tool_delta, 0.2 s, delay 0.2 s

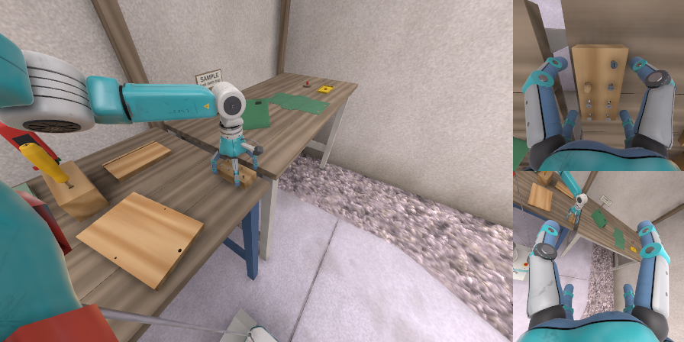R 452 -192 -7, -54 46 71, 82 6 58, 126, tips 0 -73 123, 72 0 123, 0 72 123, -72 0 123. L -67 359 406, 0 100 1, 18 1 -98, 108, tips 0 61 123, 61 0 123, 0 -61 123, -61 0 123. Base. Head 35 42. Camera 1243, 0 67 74, 100 0 0

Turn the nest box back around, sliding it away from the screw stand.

R500500500t500500500r500500500 L500499493500500500499t500500500i500500500m500500500r500500500 B500500500 E500500
